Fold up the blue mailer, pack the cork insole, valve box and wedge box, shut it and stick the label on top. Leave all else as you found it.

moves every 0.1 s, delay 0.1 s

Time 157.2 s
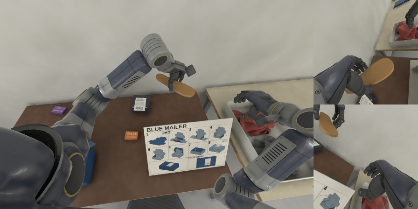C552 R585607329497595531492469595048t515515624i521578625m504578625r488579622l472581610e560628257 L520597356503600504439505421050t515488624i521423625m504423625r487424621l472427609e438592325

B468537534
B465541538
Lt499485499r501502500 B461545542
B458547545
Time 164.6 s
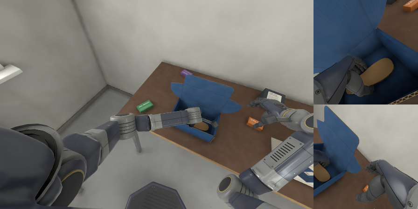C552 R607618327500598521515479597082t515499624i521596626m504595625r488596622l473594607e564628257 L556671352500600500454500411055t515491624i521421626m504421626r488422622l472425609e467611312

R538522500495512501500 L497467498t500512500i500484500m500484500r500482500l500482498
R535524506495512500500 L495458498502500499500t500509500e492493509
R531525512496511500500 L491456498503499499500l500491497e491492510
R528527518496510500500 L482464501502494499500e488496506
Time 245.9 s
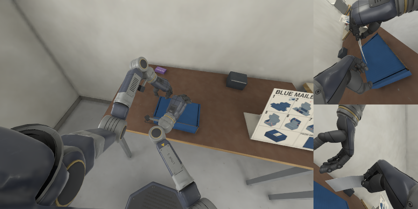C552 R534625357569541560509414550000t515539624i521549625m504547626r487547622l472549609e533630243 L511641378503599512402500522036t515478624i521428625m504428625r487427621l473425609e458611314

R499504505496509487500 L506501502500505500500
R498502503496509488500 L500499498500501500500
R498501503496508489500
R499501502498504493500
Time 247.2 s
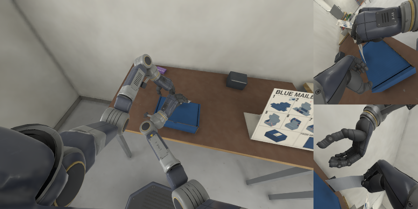C552 R533629359587531539506415552000t515539624i521549625m504547626r487547622l472549609e523622256 L512641379503599512403500526036t515478624i521428625m504428625r487427621l473425609e459609315

R498510492t501517493m501494496
R498511487499501501500t500518493i498489495 L501499498
R498512486m500493496
R497513486498500501500
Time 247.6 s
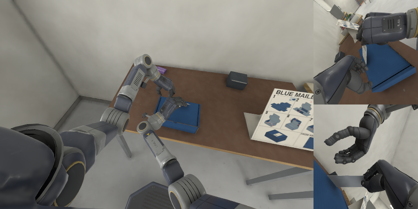C552 R532634356588532536510415552000t515540624i521549625m505547625r487547622l472549609e523622255 L512641379503599512403500526036t515478624i521428625m504428625r487427621l473425609e459609315

R497514487i500488495
R498514489498500501500t502517494 L504500498
R498515490 L520503493500501500500
R499515490498500500500 L537507487500503500500
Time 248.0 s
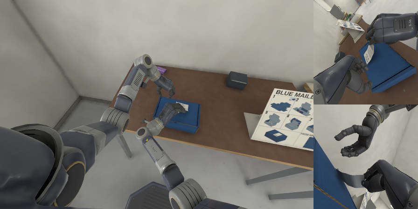C552 R531640351587534535510417555000t515540624i522549625m504547625r487547622l472549609e523624253 L513641378503599512403500526036t515478624i521428625m504428625r487427621l473425609e461609315

R499516491498500500500 L545509484
R499515493498500501500 L544510485501502500500
R499509496 L537513488
Rt501518492 L529514491
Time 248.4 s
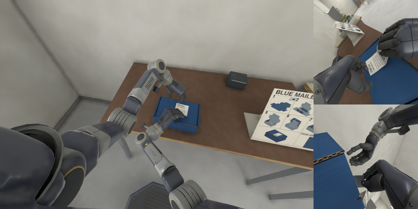C552 R530647348587536534511419557000t516540624i523550625m504547625r487547622l472549609e523624253 L532646373503599512405500530036t515478624i521428625m504428625r487427621l473425609e469609313

Rt501519492i497487494 L517514494
R501499499 L508513497
L502509498
hold
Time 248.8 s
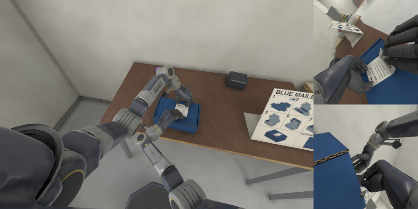C552 R530647348587536534511419557000t516540624i525549625m504547626r487547622l472549609e523624253 L539651371504599512405500530035t515479624i521430625m504428625r487427621l473425609e471609313

hold
R500498499t500515494i495490496m501494497 Lt500500501i500497501
R500497499t500505498i498497499m500498499
Rt500499500i500501500m500501500r500501500l500501500e496499498
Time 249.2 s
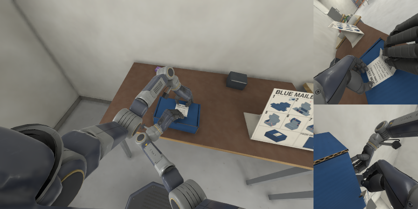C552 R530647349587536534511419557000t517540624i525549625m504547626r487547622l472549609e523624253 L539651371504599512405501530035t515479624i521430625m504428625r487427621l473425609e471609313

Rt500498500i501502500m500502500r500503500l500503500 Li500496501
R500498499t499497500i502504500m500504500r500504500l500504500
Rt499496500i501504500m500505500r500505500l500505500 Lt500501500
Rt498488500i501515501m500514500r500517501l499514500 Li500495501
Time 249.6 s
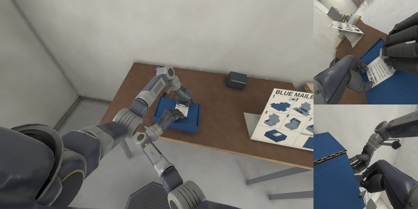C552 R530647349587536534511419557000t517537625i526551625m504549626r487549622l473551609e522623253 L539651371504599512405500530034t515478625i521429625m504428625r487427621l473425609e471609313

R501499498t498486499i499513500r500514501l500511500
R499499492t497486499i497509500m500511500r500511500l500507500
R498499485t496491499r500503499l500505500 Lt500502500i500494501
R500497476499497500500i497500500m500502500 Lt499502500
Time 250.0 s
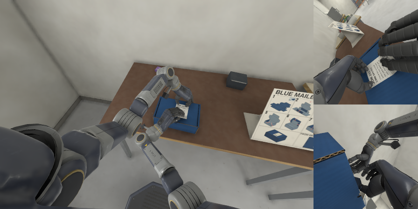C552 R530647347587536534511419557027t520522624i524565626m504563625r487565622l473563609e523625250 L539651371504599512405501530035t516478624i521428625m504428625r487427621l473425609e471609313

R505495470497493500500t492498499i497499500l500503500 L499505497
R514493469496488500500t496503500 L497500490t499500500
R524493472495484500500t500508501 L495495483
R533491475495482500500t502509501 L494494479
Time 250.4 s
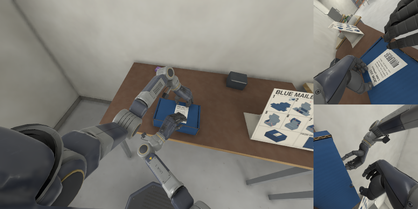C552 R533645335582538544503421562028t513522624i521564626m504565625r487565621l473567609e542634231 L538651368504599512405501530038t515480624i521424626m504428625r487427621l473425609e470612310

R541488477495480500500 L494497477i500502499
R546486478495478499500 L495504479i500504499
R547486478495478499500e582475459 L496509486
R548486479495478499500e578462461 L498508492
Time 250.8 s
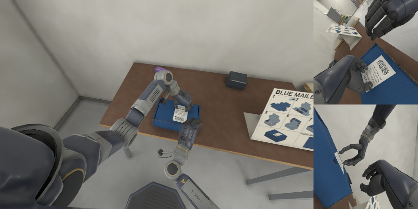C552 R548641327567542562485427566020t515529624i521564626m504565625r487565621l473567609e568632217 L536651361504599512405500530037t515479624i521426625m504428625r487427621l473425609e467617305

R547486480495478499500e572450463
R534490485496484499500 L496500490499500501500t501499500
R514496493498493499500 L493494477t502499500
L491496474
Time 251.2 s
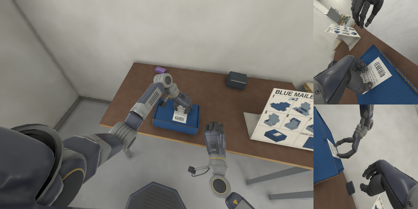C552 R566636320546547576464432564020t515529624i521564626m504565625r487565621l473567609e598613202 L534651356503599512404500530036t514479624i521428625m504428625r487427621l473425609e464621301

R498499499 L492504479
L495508486
hold
L495493499499499500500
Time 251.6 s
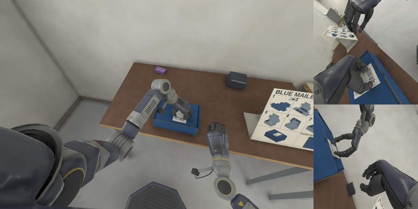C552 R566636320546546576463432564020t515529624i521564626m504565625r487565621l473567609e599613202 L532652349504599512404500529036t515479624i521428625m504428625r487427621l473425609e463624296

R500500500 L489478500499498499500
L479470503498494497500
L466475504497490496500
L457482505496488496500
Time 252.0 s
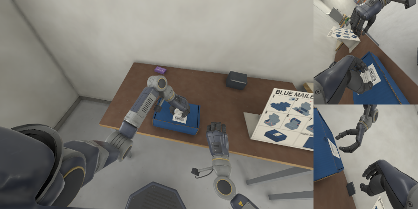C552 R566636320546546576463432564020t515529624i521564626m504565625r487565621l473567609e598613201 L525643349506599510403504523036t515479624i521428625m504428625r487427621l473425609e459625295

L453485506496487496500
L452486507496487495500
L452487506495487495500
L453487506495486495500
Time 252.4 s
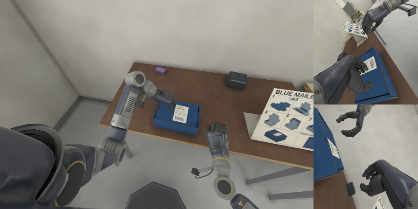C552 R566636320546546576463432564020t515529624i521564626m504565625r487565621l473567609e599613202 L505636352512599506401512503036t515479624i521428625m504428625r487427621l473425609e454628291

L453488506496486495500
L465491504497490497500
L484495501
hold
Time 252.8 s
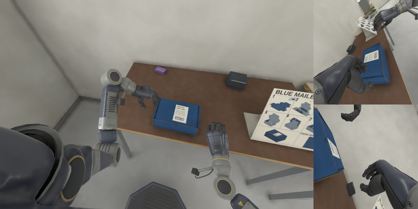C552 R566636320546546576463432564020t515529624i521564626m504565625r487565621l473567609e599613202 L489632354517598503403518486036t515479624i521428625m504428625r487427621l473425609e451628290

L501500500500500500500
hold
hold
hold
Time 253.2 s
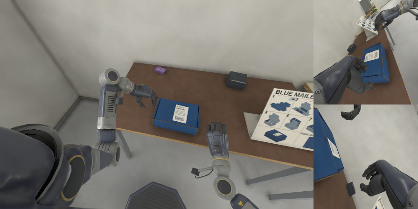C552 R566636320546546576463432564020t515529624i521564626m504565625r487565621l473567609e599613202 L489632355517598503403518485036t515479624i521428625m504428625r487427621l473425609e451628290

hold
R498500499
hold
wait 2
Le493500501
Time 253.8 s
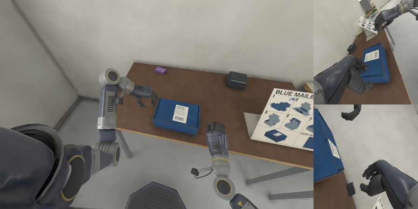C552 R566636320546546576463432564020t515529624i521564626m504565625r487565621l473567609e598613202 L489632355517598503403517485036t515479624i521428625m504428625r487427621l473425609e451628290

Le485499501
Le481498501
Le480497501
Le479496501
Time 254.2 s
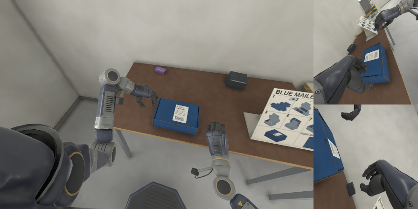C552 R566636320546546576463432564020t515529624i521564626m504565625r487565621l473567609e598613202 L489632355517598503403517485036t515479624i521428625m504428625r487427621l473425609e445628290

Le478495501
Le478494502
Le478493502
Le477492502
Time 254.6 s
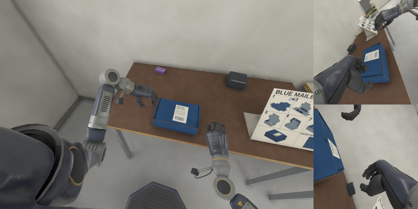C552 R566636320546546576463432564020t515529624i521564626m504565625r487565621l473567609e598613202 L489632355517599503403517485036t515479624i521428625m504428625r487427621l473425609e433625291

Le476490503
Le475489504
L500499499e475487504
Le475485504
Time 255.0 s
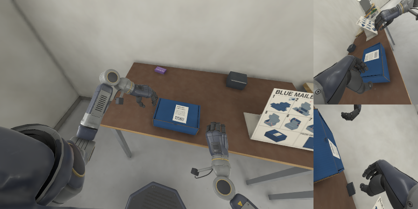C552 R566636320546546576463432564020t515529624i521564626m504565625r487565621l473567609e598613202 L489632355517599503403517485036t515479624i521428625m504428625r487427621l473425609e422620292

Le476483505
hold
Le494495501
hold
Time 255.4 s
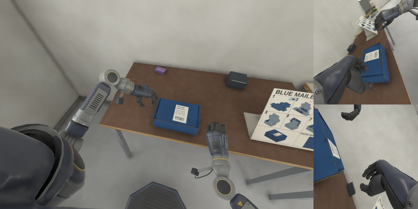C552 R566636320546546576463432564020t515529624i521564626m504565625r487565621l473567609e599613202 L489632355517598503403517485036t515479624i521428625m504428625r487427621l473425609e416615293

hold
hold
R504490494t500491500i500509500m500508500r500508500l500509500 L492492498t500509500i500491500m500491500r500491500l500492500
R508481489t500483500i500517500m500515500r501512500l500515500 L484485498t500517500i500483500m500483500r500485501l500486500
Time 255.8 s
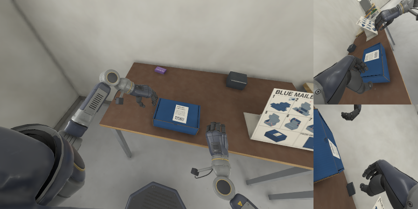C552 R566636319546546576463432564020t515529624i521564626m504565625r487565621l473567609e599612201 L489632355517598503403517485036t515479624i521428625m504428625r487427621l473425609e415615293

R510479486t500481500i500519500m500518500r500517500l499518500 L481482497r500485500
R510479486m500513500r500513500l500512500 L482482497l500493499
R511479487r500509500 L482482498l500497499
R510480488 L483484499
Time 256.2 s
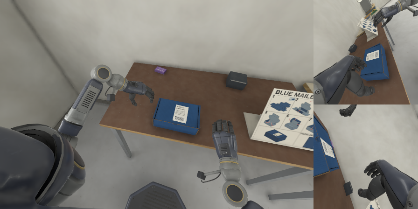C552 R570628315546546576463432564056t515511624i521583626m504582625r487581622l472585610e602607196 L482625354517598503403518485068t515495624i521411625m504412625r487412622l473411609e412613293

R506488492e506488494 L490490498r500499500l499497499
hold
hold
hold
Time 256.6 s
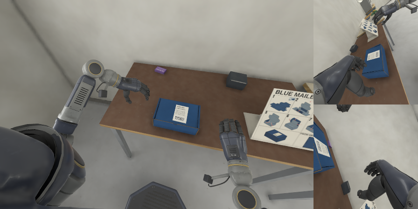C552 R573622312546547576463432564060t515509624i521584626m504584625r488585622l472587610e604601193 L477621354517598503403518485070t515496624i521411625m504411625r487410622l473411609e410612293

R500499499
hold
hold
hold
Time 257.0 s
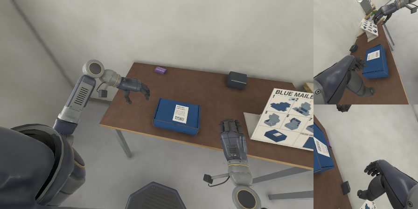C552 R573622312546546576463432564060t515509624i521584626m504584625r488585622l472587610e604601192 L477621354517598503403517485070t515496624i521411625m504411625r487410622l473411609e410612293

hold
hold
hold
hold
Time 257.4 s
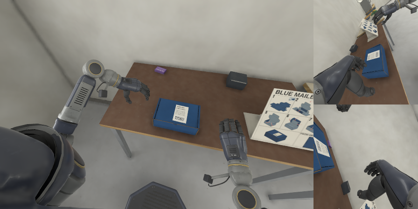C552 R573622312546546576463432564060t515509624i521584626m504584625r488585622l472587610e604601192 L477621354517598503403517485070t515496624i521411625m504411625r487410622l473411609e410612293

done
